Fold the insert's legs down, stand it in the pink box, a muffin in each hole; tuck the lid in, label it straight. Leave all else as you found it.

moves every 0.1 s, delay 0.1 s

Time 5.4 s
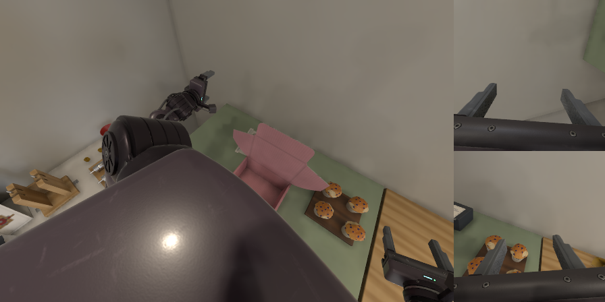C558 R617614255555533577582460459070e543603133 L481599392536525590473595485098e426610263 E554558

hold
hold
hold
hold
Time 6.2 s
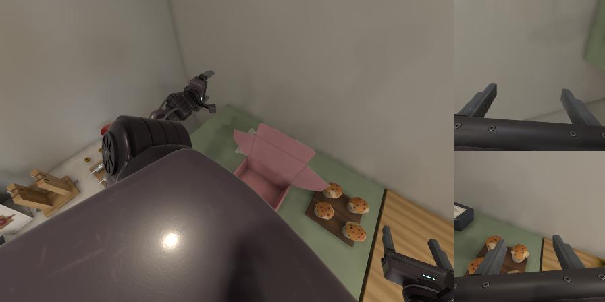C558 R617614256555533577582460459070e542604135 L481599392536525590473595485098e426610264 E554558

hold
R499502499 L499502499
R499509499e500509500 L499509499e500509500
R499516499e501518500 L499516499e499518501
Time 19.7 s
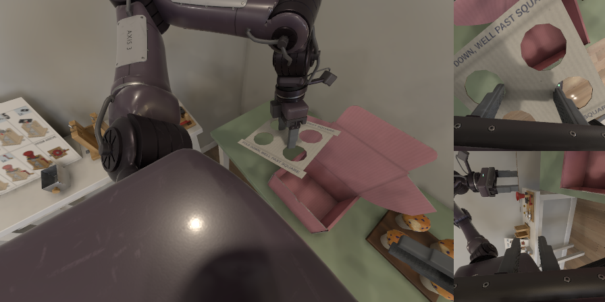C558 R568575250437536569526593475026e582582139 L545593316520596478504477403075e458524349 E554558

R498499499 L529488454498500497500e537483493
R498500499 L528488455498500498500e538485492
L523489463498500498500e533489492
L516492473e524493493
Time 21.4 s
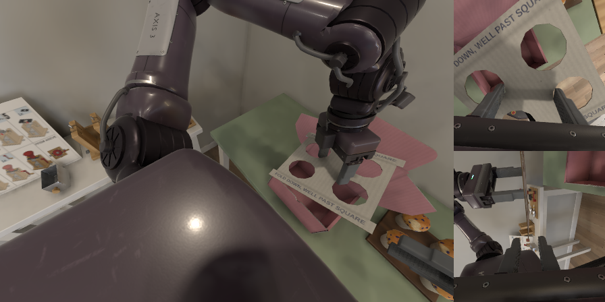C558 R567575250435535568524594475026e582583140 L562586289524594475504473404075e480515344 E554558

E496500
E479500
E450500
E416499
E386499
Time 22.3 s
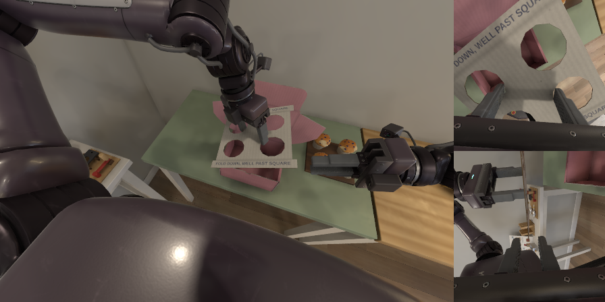C557 R539575289407535511534594496026e622583214 L511586317534594495564473428075e412515306 E514557

E421500
hold
hold
hold
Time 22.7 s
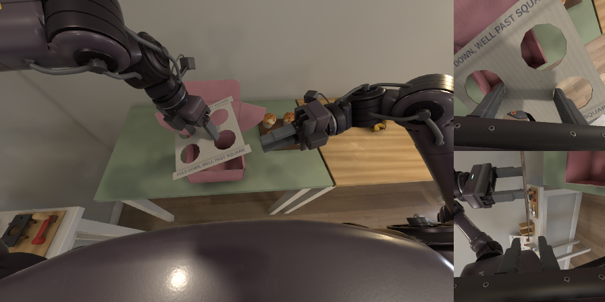C557 R518575299408535479534594507026e621583256 L482586316534594507584473453075e393515274 E495557

hold
hold
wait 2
R492502497
R485504496
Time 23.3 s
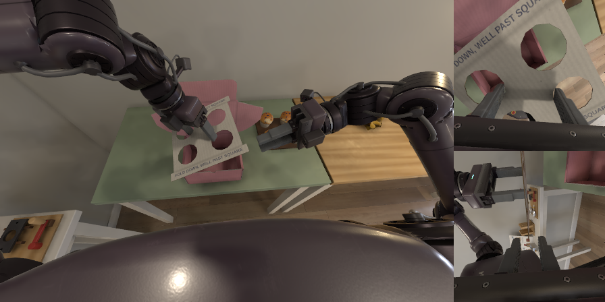C557 R517575300409535478534594508026e620583257 L481586316534594507585473454075e392515273 E494557

R482504496500500499500
R484504496499500499474
R490503497
hold
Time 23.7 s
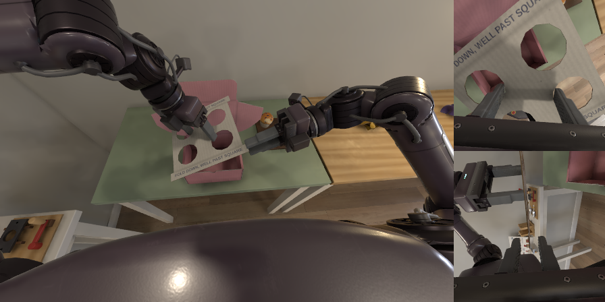C557 R510577298409535478535594507026e619584260 L481586316534594507585473454075e392515272 E494557

hold
hold
R500499498
L499499499500500500511
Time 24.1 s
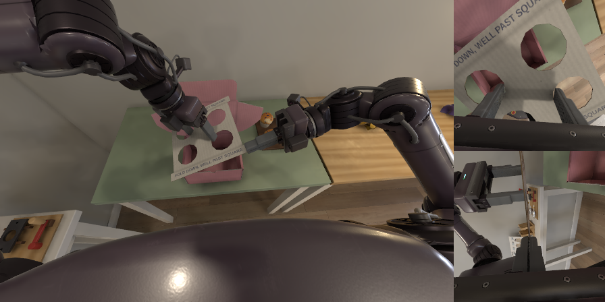C557 R510577298409535478534594507000e619584261 L481586316534594508585473454075e392515273 E494557

hold
hold
hold
hold
hold
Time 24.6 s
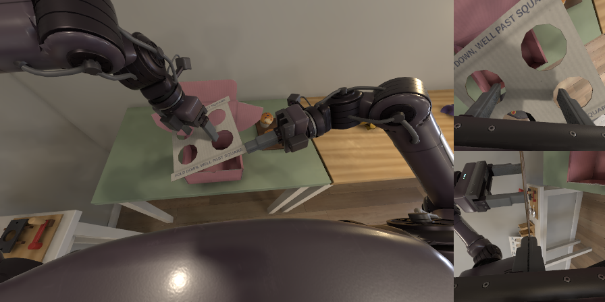C557 R510577298409535478534594507000e619584261 L481586316534594507585473454086e392515273 E494557

L500500499
L501504499
L502507499
L502507499
L502506499501500500460
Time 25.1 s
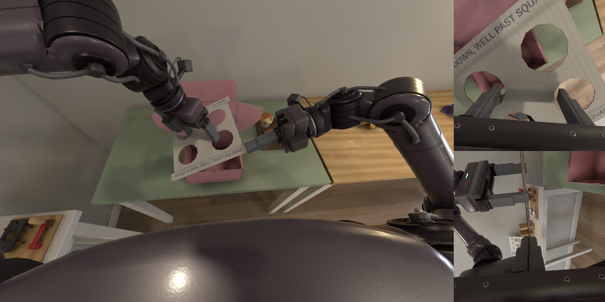C557 R510577298409535478535594507000e619584261 L482588316534594507585473455086e393516274 E494557

L501504499501500500460
L500501498500500500460
hold
L499499499
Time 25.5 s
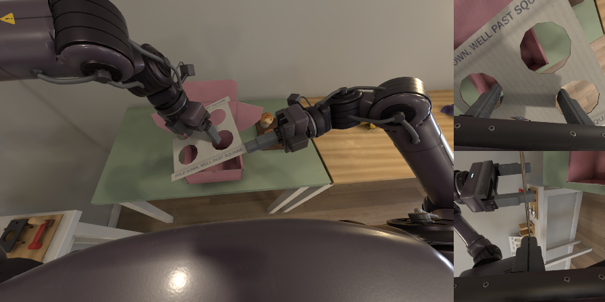C557 R510577298409535478535594507000e619584261 L483590316534594508585473454086e393516274 E494557

L499500499500500500460
R500500498501500500500 L499500499500500500490
R500500499507498501500 L499499499500500500490
R500501499514495503500 L499499499500500500490
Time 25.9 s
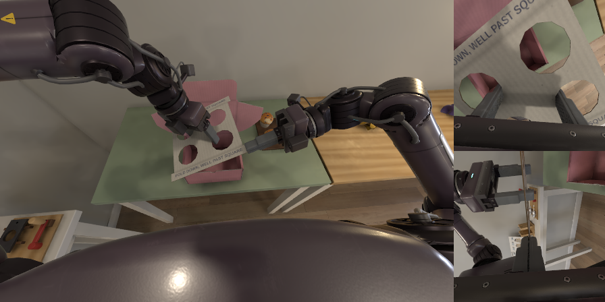C557 R510577298409535478534594507000e619584261 L483590316534594508585473454075e393516274 E494557

R501502499522491506500
R501502500530488507500
R501503500536487508500
R500503500539486509500
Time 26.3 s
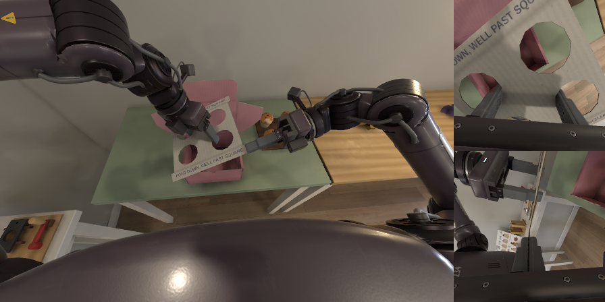C557 R510578299409535478522585547000e620581259 L483590316534594508585473454075e393516275 E494557

R500502501539485509500
R500501502539485509500
R499501502540485510500
R499501503540485510500
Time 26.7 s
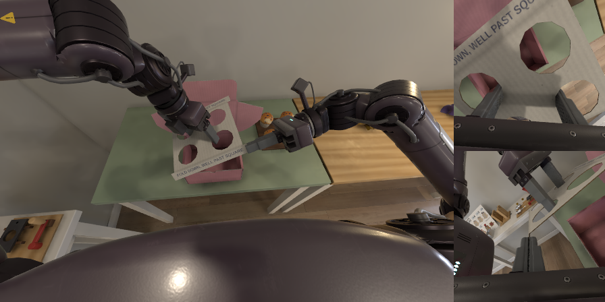C557 R511579300409535478500552586000e622578259 L483590316534594508585474454075e393516275 E494557

R499500503539485509500
R499499503539485509500
R498499502540485510500
R498498502539485510500
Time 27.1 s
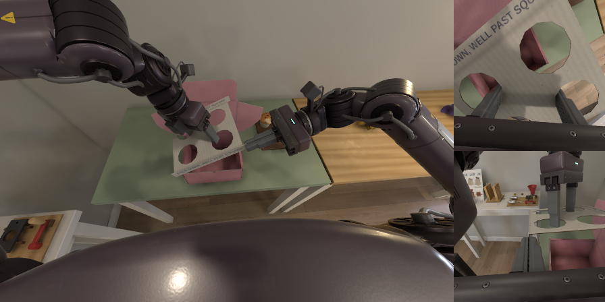C557 R510580302409535478474493596000e623575260 L483590316534594508585473454075e393516274 E494557

R498497501536486509500
R499497501533488508500
R499498500525490506500
R499499499516493504500
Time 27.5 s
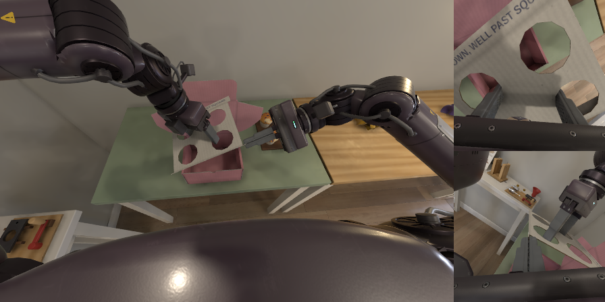C557 R510579303409535479461441571000e624572261 L483590316534594508585473454075e393516274 E494557

R499499499507497503500
R500499498502499501500
R500499498
hold
